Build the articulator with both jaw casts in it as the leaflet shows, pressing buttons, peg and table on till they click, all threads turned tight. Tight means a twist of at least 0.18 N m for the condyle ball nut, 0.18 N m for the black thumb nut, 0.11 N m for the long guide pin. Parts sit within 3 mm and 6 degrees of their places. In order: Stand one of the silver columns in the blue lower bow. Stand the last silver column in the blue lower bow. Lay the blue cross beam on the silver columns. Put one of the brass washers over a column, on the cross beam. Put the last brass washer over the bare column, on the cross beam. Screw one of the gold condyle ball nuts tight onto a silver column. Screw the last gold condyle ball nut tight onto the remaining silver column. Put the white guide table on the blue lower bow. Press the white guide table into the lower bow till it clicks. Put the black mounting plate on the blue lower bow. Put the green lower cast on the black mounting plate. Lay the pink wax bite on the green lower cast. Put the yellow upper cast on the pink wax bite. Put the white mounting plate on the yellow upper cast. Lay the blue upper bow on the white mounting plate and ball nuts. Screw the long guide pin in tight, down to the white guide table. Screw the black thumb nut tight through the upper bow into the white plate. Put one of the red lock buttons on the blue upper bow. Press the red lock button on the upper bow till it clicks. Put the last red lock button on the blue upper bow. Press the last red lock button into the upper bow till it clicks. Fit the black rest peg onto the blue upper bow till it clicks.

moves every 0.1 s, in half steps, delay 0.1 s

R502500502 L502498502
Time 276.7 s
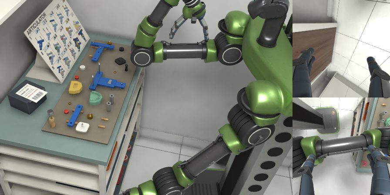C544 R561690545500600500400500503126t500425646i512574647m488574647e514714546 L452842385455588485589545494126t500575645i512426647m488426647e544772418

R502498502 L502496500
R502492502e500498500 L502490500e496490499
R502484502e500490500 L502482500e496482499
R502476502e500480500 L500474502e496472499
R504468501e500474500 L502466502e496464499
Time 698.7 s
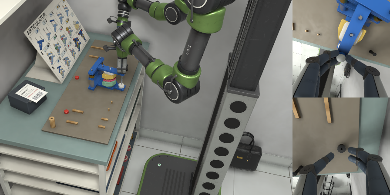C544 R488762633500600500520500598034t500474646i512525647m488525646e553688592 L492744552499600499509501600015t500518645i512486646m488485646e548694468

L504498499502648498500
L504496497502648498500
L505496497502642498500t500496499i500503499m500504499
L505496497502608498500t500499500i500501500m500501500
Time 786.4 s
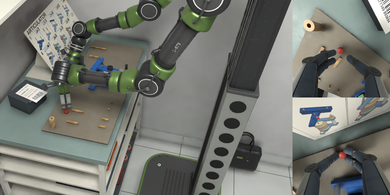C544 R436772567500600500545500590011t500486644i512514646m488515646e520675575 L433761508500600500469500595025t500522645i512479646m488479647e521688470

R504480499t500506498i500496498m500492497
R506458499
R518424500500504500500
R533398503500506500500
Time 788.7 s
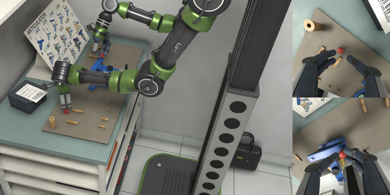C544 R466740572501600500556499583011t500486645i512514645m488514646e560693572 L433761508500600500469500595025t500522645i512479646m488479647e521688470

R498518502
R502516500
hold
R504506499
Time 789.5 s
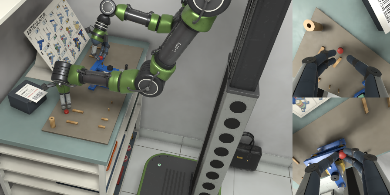C544 R465744573502600500556499583011t500486645i512514645m488514646e559692572 L433761508500600500469500595025t500522645i512479646m488479647e521688470

Rt500503499i500498500m500496499
Rt500501500i500499500m500499500
Rt500499500i500502500m500502500
Rt500497500i500503500m500503500
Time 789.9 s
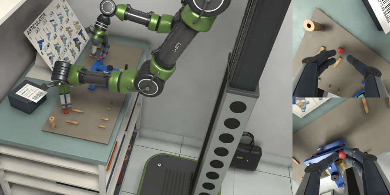C544 R465744573502600500556499583012t500486645i512514646m488515647e559692572 L433761508500600500469500595025t500522645i512479646m488479647e521688470

Rt500496500i500504500m500504500
hold
Rt500497500
hold
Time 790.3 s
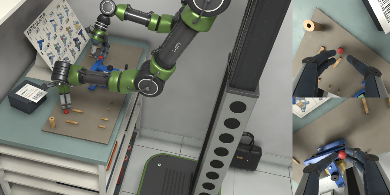C544 R465744573502600500556499583020t500481645i512518646m488519647e559692572 L433761508500600500469500595025t500522645i512479646m488479647e521688470

R502490500i500501501m500501500
R502476500t500499501i500501501
R505466505i500501501
R513464516498500502500t500499500i500501500
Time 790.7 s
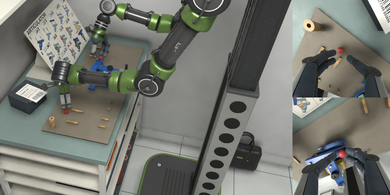C544 R465742573502600500556499583022t500480645i512519647m488520647e559692572 L433761508500600500469500595025t500522645i512479646m488479647e521688470

R519474525
R522492528
R519506525500500502500
R513516516
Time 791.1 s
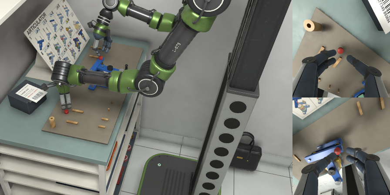C544 R467739577501600499556500583023t500479645i512520647m488520647e561693573 L433761508500600500469500595025t500522645i512479646m488479647e521688470

R508522509
R505524503
R504526501
R507528503t500499501
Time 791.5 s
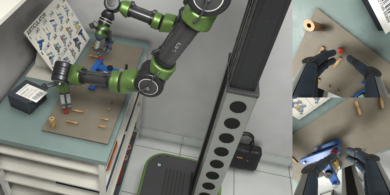C544 R468741578500600499556501583023t500480644i512520647m488520647e562693573 L433761508500600500469500595025t500522645i512479646m488479647e521688470

R509532504
hold
Rt500497503
Rt500496503
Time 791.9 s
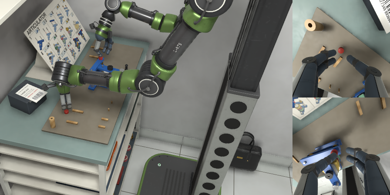C544 R468742578498600498555503583022t500481644i512520647m488520647e562693573 L434761507500600500469500595025t500522645i512479646m488479647e521688470

hold
Rt500495504
hold
R507522503t500494504 L500508502
R504514501t500494504 L500522502
R502504498t500494504 L500538502
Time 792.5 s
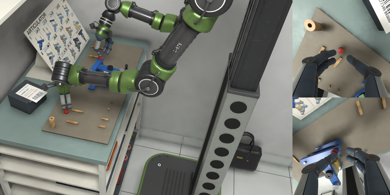C544 R468742578498600498555503583022t500481644i512520647m488520647e562693573 L434761507500600500469500595025t500522645i512479646m488479647e521688470

R499496496t500494504 L500548502
R501488496t500497502i500499500m500499500 L502548502
R504480497t500497501 L502540500
R519480502502498500500 L504526499t500495500i500504500m500505500
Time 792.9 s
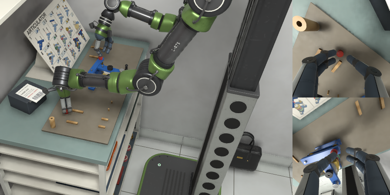C544 R468741578500600499556501583023t500479647i512520647m488520647e562693573 L433768508500600500469500595026t500522645i512479646m488479647e519687470

R541490512t500501498
R572514522500494500500t500502498 Lt500495500i500504500m500505500
R599542533500490500500 L504500499t500495500i500504500m500505500
R612564538500486500500 Lt500495500i500504500m500504500
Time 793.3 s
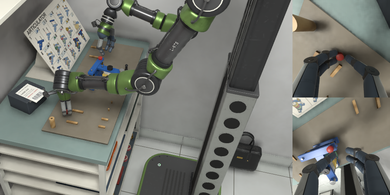C544 R473740579500600499555501584023t500479646i512519646m488519647e566693572 L433771508500600500469500595017t500518645i512483646m488484647e518687470

R614578539502486500500 Li500504500
R599580535502486500500 Lt500497499i500502499m500502499
R579578526500490500500 Lt500494497i500504498m500504498
R553566518500492500500 Lt500492496i500505497m500506497
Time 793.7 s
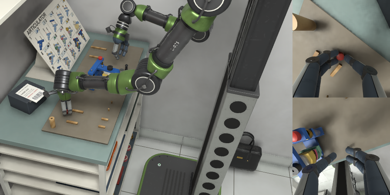C544 R490751586500600500548500588022t500480645i512519646m488519647e578694569 L434771508500600500469500595012t500515646i512485647m488486647e518687470

R530554508
R515536503 Lt500493497i500507498m500506498
R508522500
hold
